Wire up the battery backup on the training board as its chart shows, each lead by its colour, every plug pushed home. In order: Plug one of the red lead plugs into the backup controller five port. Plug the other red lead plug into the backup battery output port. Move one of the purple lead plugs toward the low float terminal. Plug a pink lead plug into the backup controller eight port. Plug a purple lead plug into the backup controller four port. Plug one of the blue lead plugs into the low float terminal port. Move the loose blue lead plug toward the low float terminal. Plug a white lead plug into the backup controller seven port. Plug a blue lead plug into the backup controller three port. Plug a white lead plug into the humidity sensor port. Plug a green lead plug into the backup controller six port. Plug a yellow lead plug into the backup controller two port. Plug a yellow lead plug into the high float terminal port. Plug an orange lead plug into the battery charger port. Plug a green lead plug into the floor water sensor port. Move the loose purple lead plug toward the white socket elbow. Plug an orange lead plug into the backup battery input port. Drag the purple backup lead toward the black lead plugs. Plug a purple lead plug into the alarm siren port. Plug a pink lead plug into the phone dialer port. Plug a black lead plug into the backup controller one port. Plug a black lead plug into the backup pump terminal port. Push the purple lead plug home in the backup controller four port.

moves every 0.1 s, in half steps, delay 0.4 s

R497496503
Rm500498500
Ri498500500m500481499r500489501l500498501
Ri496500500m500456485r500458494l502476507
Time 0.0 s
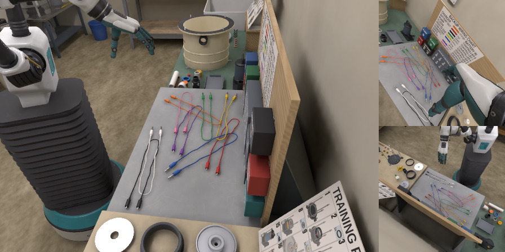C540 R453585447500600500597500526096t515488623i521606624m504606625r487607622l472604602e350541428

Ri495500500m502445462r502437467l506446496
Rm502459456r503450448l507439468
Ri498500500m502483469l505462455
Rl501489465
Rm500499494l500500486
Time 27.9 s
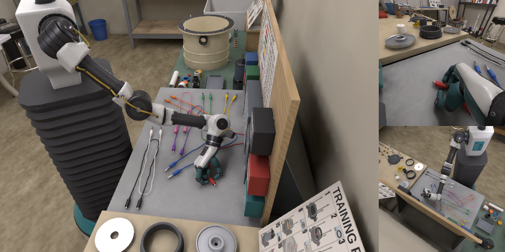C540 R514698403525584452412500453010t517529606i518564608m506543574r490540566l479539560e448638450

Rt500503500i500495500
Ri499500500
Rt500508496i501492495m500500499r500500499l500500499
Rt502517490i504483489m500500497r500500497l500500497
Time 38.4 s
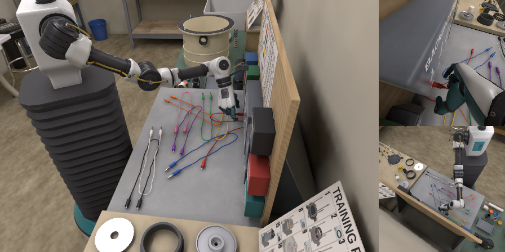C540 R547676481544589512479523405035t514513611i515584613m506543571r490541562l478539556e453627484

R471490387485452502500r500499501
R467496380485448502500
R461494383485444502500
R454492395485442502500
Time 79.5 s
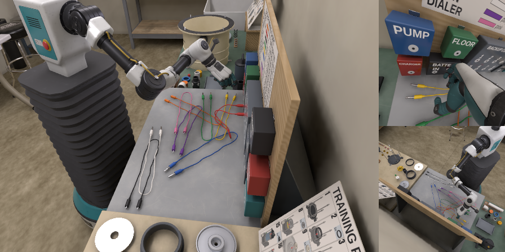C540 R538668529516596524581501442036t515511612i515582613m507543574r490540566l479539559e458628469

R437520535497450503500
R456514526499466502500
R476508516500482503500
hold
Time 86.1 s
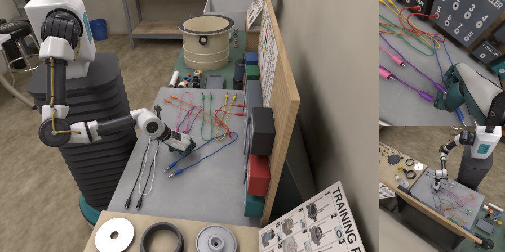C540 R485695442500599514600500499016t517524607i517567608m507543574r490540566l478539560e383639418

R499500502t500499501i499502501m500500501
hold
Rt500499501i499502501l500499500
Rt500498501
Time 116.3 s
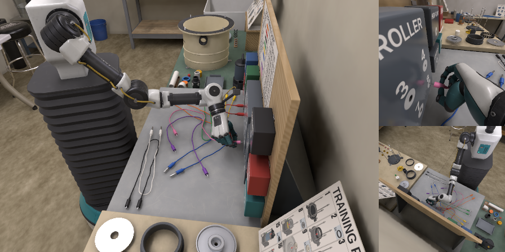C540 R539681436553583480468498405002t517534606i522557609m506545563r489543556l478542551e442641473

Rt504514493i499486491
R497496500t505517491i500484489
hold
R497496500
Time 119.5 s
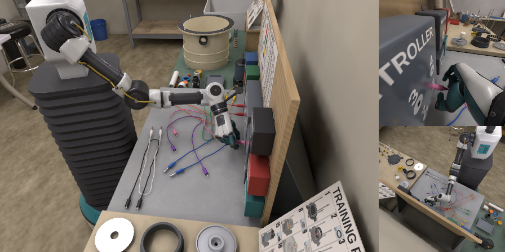C540 R541679435553583484474498403027t514518609i516575610m507544568r490542559l478540553e443640471

R383486464502546501500t500501500r500500502
R382514455502550501500l501500502
R394528454502548501500
R425554461502536501500r499501501
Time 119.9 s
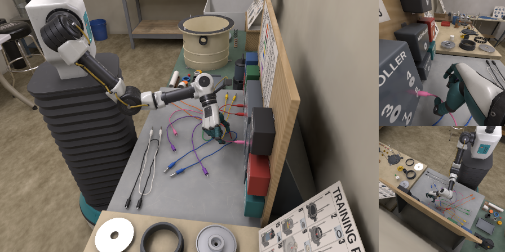C540 R527668434551584479464499407037t515511612i515583614m506543573r491540563l478539557e435646470

R460576470502522501500
R483574483502512501500
R497552492
R500526497
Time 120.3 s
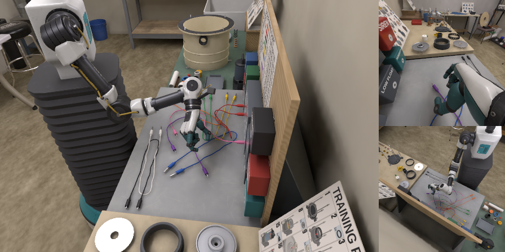C540 R505672425542584466436500423036t515512612i515583614m506544574r491540565l479539559e425651464

hold
hold
hold
R505498497498498499500t501505495i501494494
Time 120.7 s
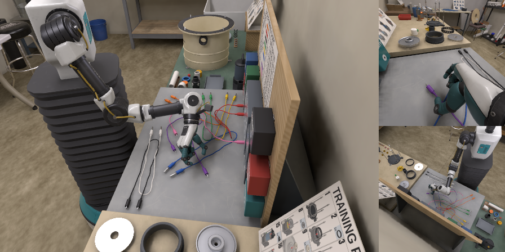C540 R502686421539585463430500428036t515512612i515583614m506544574r490540566l479539560e422652462

R512502489t502512494i502488494
R515506486499498502500i502489495
R515510486499498502500t500501500i500500499
R515514489t500507497i501493497m500500498r500500498l500500498
R515516489498496499500t500501499i500498500m500500501r501500500l500499500
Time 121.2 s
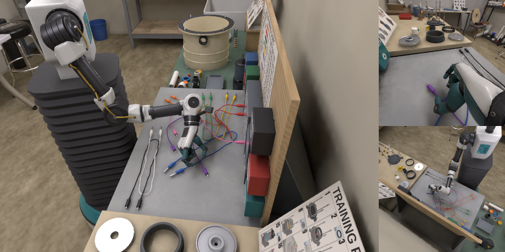C540 R502686420539584463431500428031t515515610i515578610m506544574r490540566l479539560e422652461

R513520488r500500501
R511522488t500501500i500498500m500500501r500500501l500500501
R508524494t501509498i502490497m500500497r500500498l500501498
R503524500t500502500i500497500m500500499r500500499l500501500
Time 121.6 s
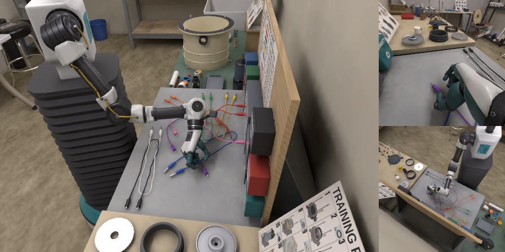C540 R506689417539584463432500427017t516524606i517570606m507544573r490540565l479539559e425651461

R499520502t500498501i499504502m500500501r500500501
R496514502i499507502
R499508502t500497501
Rl501499501
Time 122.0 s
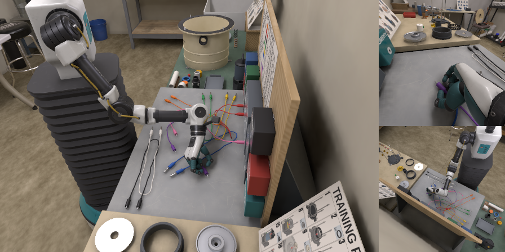C540 R508695415540584463433499426009t517529605i518563606m507544573r490540565l478539558e428649461

hold
hold
R499502502t500504500i500495500
hold
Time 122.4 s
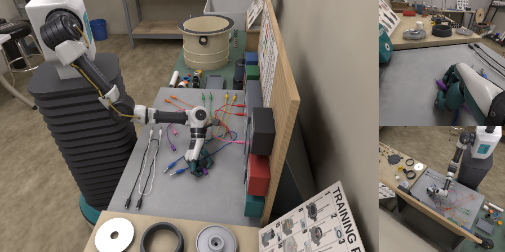C540 R508697415539584463433499426016t517525606i517569608m507544574r490540566l479539559e428649461

Ri500495500
Rt500502500i500495500
Rt500502500i500495500
Rt500498500i501495500
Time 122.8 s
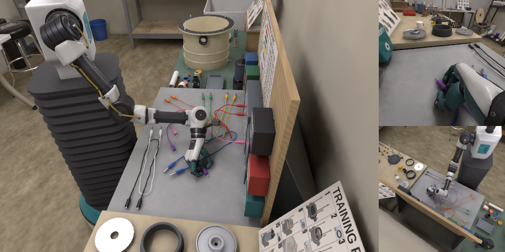C540 R508697415539584464433499426014t517527606i517567608m507544574r490540566l479539560e428649461

Rt500496500i501495500
Ri501495500
Ri501495500
Ri500495500
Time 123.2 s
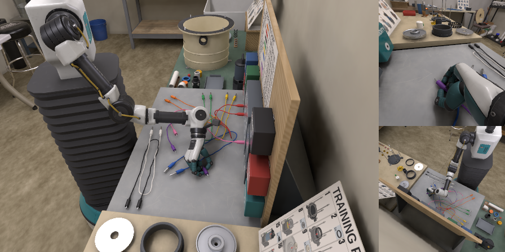C540 R508698415539585464433499426007t517530606i518561608m507544574r490540566l479539560e428649461

Ri500499499
Rt500509498i501493496m500500498r500500498l500501498
Rt501517494i503487490m500500497r500500497l500500497
Rt502522490i504483487m500500497r500500497
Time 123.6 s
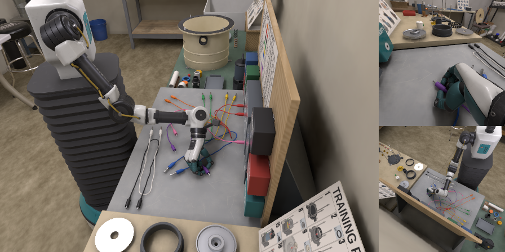C540 R508698415539585464433499426009t518526606i519556608m507544574r490540566l479538560e428649461

Rt502520490i504482487m500500497r500500497l501500497
Rt502519490i504480487m500500497r500500497
Rt503519489i505479485m500500497r500500497l501501497
Rt503519489i505478484m500500497r500500497
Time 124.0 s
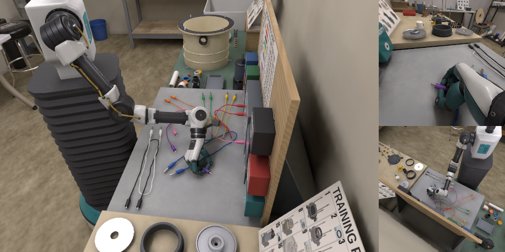C540 R508698415539585464433499426003t517531606i519554607m507544572r490540564l479539558e428649461

Rt502519488i505477483m500500497r500500497l500500498
Rm500500497r500501497l500500498
hold
R497502500m500500497l500501498
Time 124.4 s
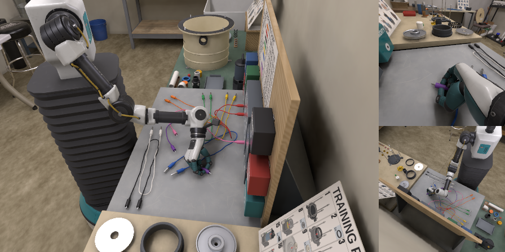C540 R508697415540584464433499426001t518533606i519555609m507544568r490540561l480540555e428649461

R499478502500498500500
R500446503500496500500t502520488m500501498r499501499
R508406509498488499500t503519488i505477483l500501499
R513384522499480502500t502515491i504481487m500501499r499501499
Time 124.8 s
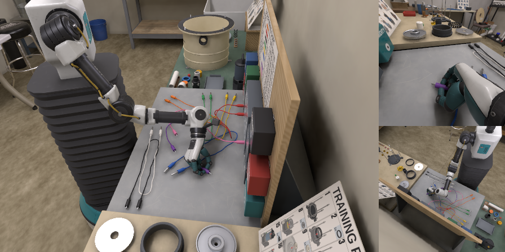C540 R508697415540584463433500426001t517533607i519556609m507544565r491540558l479540552e428649461

R528382541499466502500t502510494i503485491m500501499r500501498
R544394560500456500500t502512493i504483489l500501499
R556410573500448500500t502514491i504481487r500502499
R563416580500446500500t501511494i503484490
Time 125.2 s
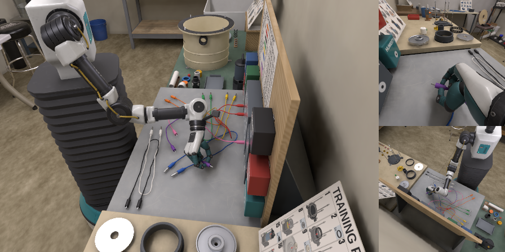C540 R510685416542584466437500422001t517533607i519555610m507545563r490541557l479541551e426650460

R572446563500454500500
R582480540501466498500t502513492i504482488m500500501l500500501
R573508517501480498500t502515490i504480486
R555516503t502517489i504479484
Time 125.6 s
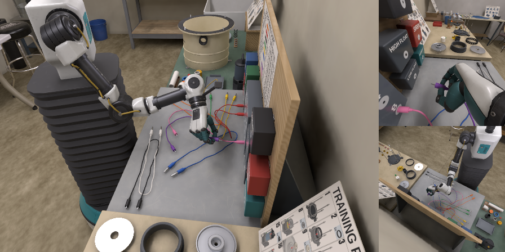C540 R521663431551585483469499405002t517533607i519555610m507546562r490543555l478542550e429649465

R527512497t502519488i505477483
R508502499t503520487i506477482
Rt503519488i505477483
Rt502515491i504481487m500500499
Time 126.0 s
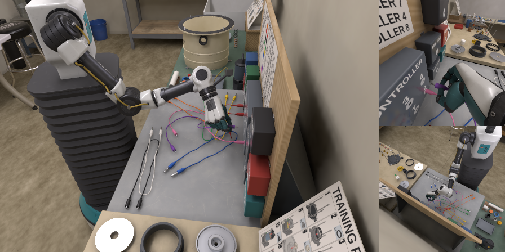C540 R535662437553585492485500401002t517533607i518555610m507546563r490543555l478542551e435646468

Rt501510494i503485491r500500499l500500499
Rt501509494i503486491
Rl501500500
R497498503r500500501
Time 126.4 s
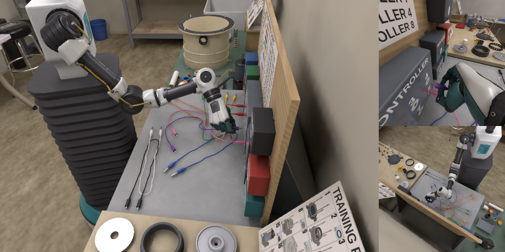C540 R537663437553584492485500401002t517533607i518555610m507546562r490544555l478542551e438644469

hold
hold
R497496500
hold
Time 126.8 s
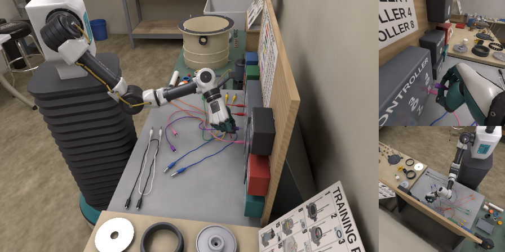C540 R537663437553584492485500401002t517533607i518555610m507546562r490543555l478542550e438644469

R500496500
R504494498500502503500
R507492495
R507490495499502504500
R505492497500502503500
R504492498
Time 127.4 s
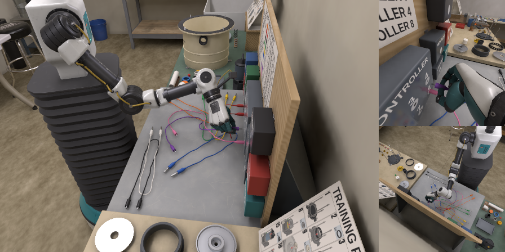C540 R537664437553584492485500401002t517533607i518555610m507546562r490543556l478542551e437644469

R504496498
R506496500
R504496501
R504494501i503485491m500500501
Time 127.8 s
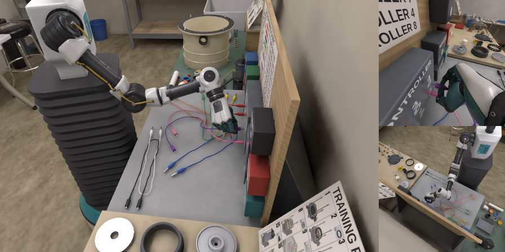C540 R539663435551586491483500401002t517533607i518555610m507546562r490543556l478542551e440642469

R506496502t502511493i504483489
R499496502t502514492i504481487
Rt503515491i504480486
R499498502
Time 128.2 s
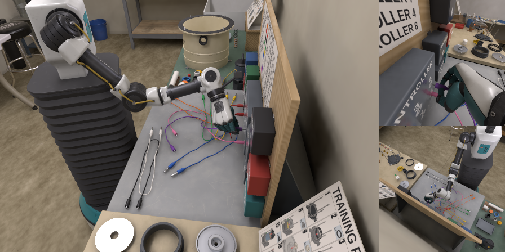C540 R540663435551586491483500401002t517533607i518555610m507546562r490543556l478542551e442641468

hold
hold
hold
R498496506i504481487
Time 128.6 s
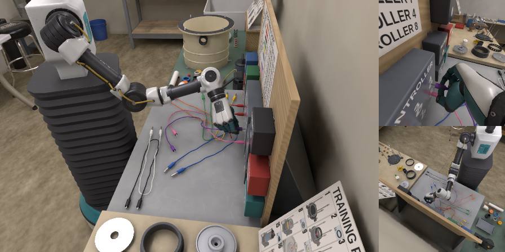C540 R540663435551586491483500401002t517533607i519555610m507546563r490543556l478542551e441641468

R501494508t502510494i503485490m500500499r500500499
R506494508t502509495i503486491
R510494504t501509495
R513496501t501511493i504484489
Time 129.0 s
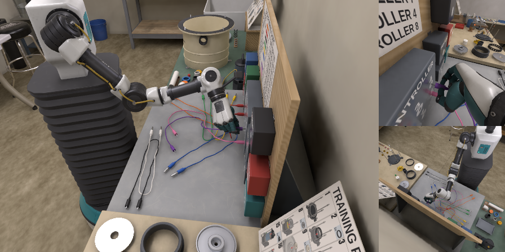C540 R540663435551586491483500401002t517533607i519555610m507546563r490543556l478542551e442641469

R516494500t501513492i504482487m500500501
R518496500t502515491i505480486
R521494500t502517490i505478484
R524494500t503519488i506477482
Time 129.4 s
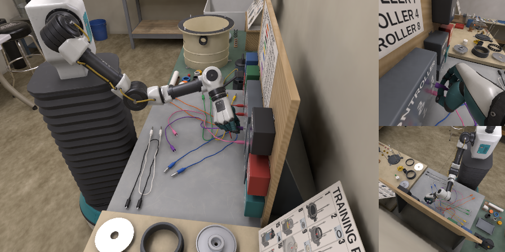C540 R541662436551586491483500401002t518533607i518555610m507546562r490543555l478542550e443640469

R526494501i506476481
R520496502
Ri506476482
hold
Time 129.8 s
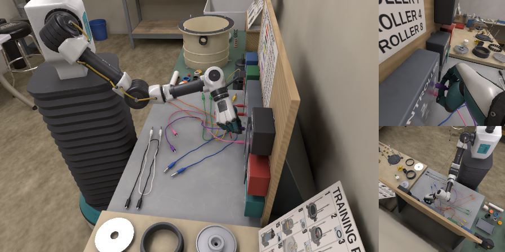C540 R543662435551586491483500402002t516533607i518555610m507546563r490543555l478542550e445638470

hold
R506496502500500500500t502510494i503486492
R496496502t501500500i500499500
R493496502t500498500i500502500
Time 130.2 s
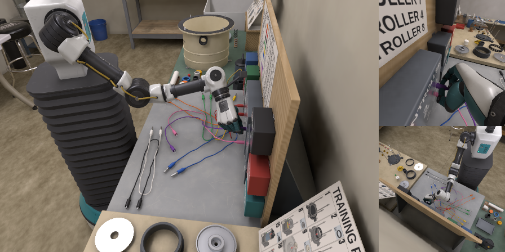C540 R544662435550586491483500402002t515534606i518556610m507546563r490543555l478542550e446637470

R493496502t500495500i500504500
R492494503t499490499i499513498m500499503r500499502l500499501
R486488504t498479504i497525496m500499506r500498506l501497503
R478476504500492500500t498483508i497523503r500499504l500498504
R470464503500482503500t499490505i498513505m500500506r500497504l501498506
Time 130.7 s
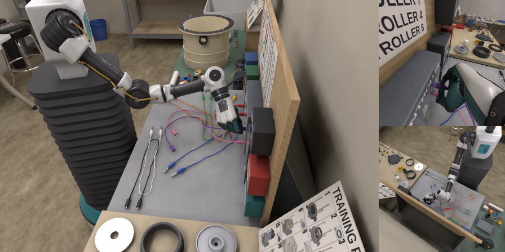C540 R543662435551586491483500402003t516533607i518557611m507546563r490543555l478542550e445638469

R467464498502464504500i499503504m499499505r500499505l500499505
R471468493505448507500i500499501m499499505
R477478490506438508500r500501503l500500502
R482486490505436510500t501500499r500500502
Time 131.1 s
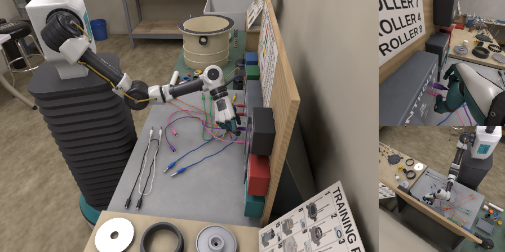C540 R540660436550586493486500401036t514512613i515582611m507544568r490541560l478540554e441641468

R482496490505436512500
R482500490505438512500t501500500l500500501
R482502487504438514500
R481508486501438514500
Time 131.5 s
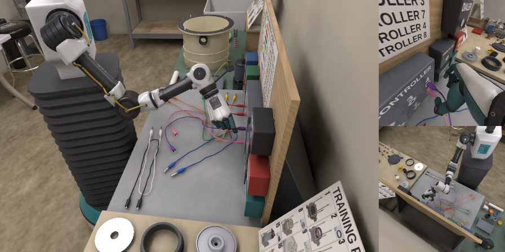C540 R536655435546588510517502401036t514512613i515583613m506543574r490540564l478539558e435645458

R476510485500436516500
R472512483500436516500
R469510484500438516500
R465510482500438516500
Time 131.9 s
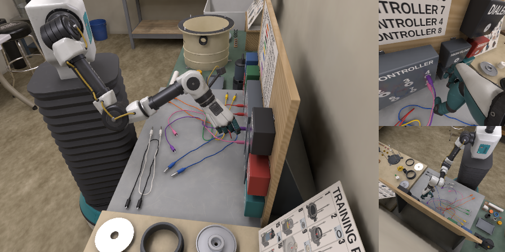C540 R532656433529591530557508418036t515512612i515583613m506543574r490540566l478539560e428642440

R461508484499436513500
R458508484498436511500
R455506484498438509500
R451504483499436507500
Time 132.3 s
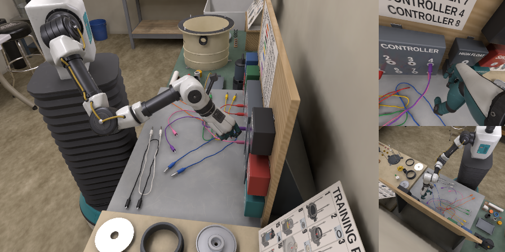C540 R526659430503593536586516451036t515512613i515583613m506543574r490540566l478539560e425635424

R445502484503436505500
R441502485506438505500
R437500484507438504500
R434500484509438502500
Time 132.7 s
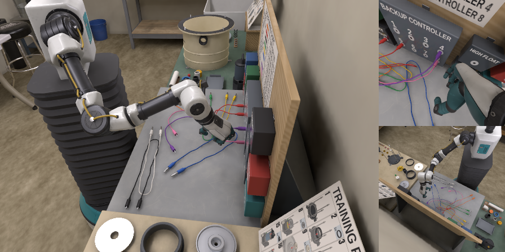C540 R517661426480593531597523493036t515512613i515583613m506543574r490540566l478539560e423627415

R429498483511438499500
R427498483513440501500
R422496482516440500500
R417496483517438502500
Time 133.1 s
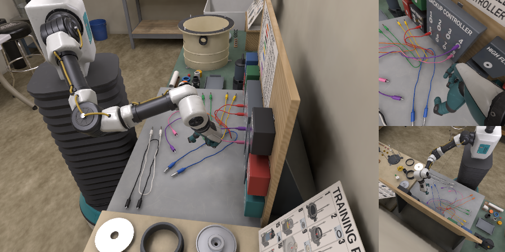C540 R505663422465591521590526536036t515512613i515583613m506543574r490540566l478539560e421620408

R412494482517440502500
R410494482518440500500
R408494480519440503500
R405494481519438503500
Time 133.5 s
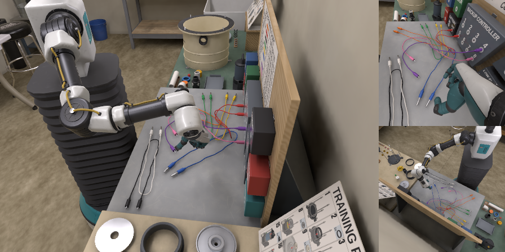C540 R490663418458590512565521573036t515512613i515583613m506543574r490540566l478539560e417613402

R407492482519436506500
R411492483515440508500
R427494489512456508500
R447494491508474507500
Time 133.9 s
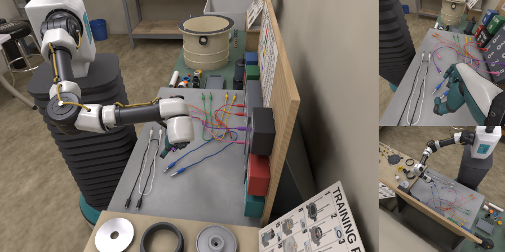C540 R470662413453588503524509597036t515512613i515583613m506543574r490540566l478539560e411603396

R471496496503488505500
hold
R497498503
hold
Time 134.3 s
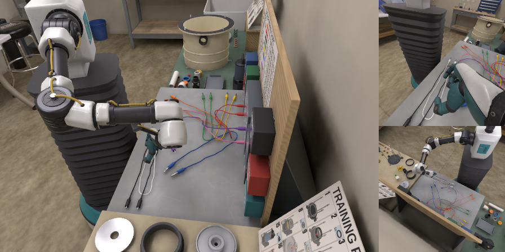C540 R455661409451587495490499599036t515512613i515583613m506543574r490540566l478539560e409598394

hold
B497498506
B492494516
B486490529
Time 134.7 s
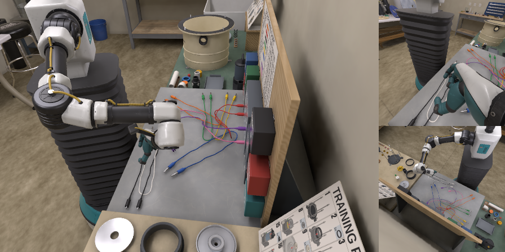C540 R451661409449586494484497599036t515512613i515583613m506543574r490540566l478539560e409596393

B481486541
B476482552
B472478562
B468475570
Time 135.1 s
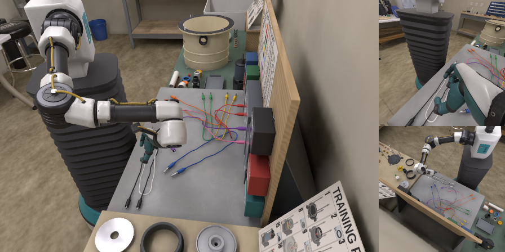C540 R453661409449586492482498598036t515512613i515583613m506543574r490540566l478539560e410596393

B466473574
B464472578
B465472579
B464471581
